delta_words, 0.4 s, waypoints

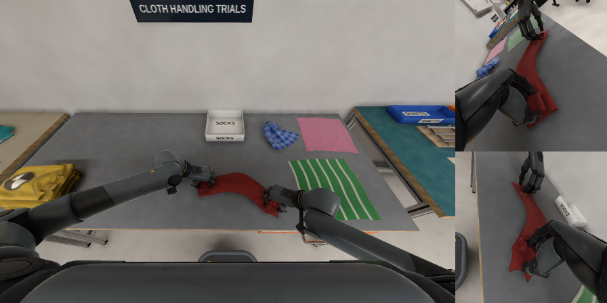R 189 629 212, 0 100 0, -71 0 70, 37, tips 17 20 124, 26 73 125, 6 73 125, -15 73 121. L -104 632 299, -1 100 1, -98 0 -21, 36, tips 17 -20 123, 26 -73 125, 6 -73 125, -15 -73 121. Base. Head 0 52. Camera 1456, 0 79 62, 100 0 0

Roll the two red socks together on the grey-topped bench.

R right 2 up 24 near 2 open 1t500500500i500500500r500499500 L left 3 up 35 near 1 tipaway 0 open 1t500500500i500500500m500500500r500500500 B500500500 E500500
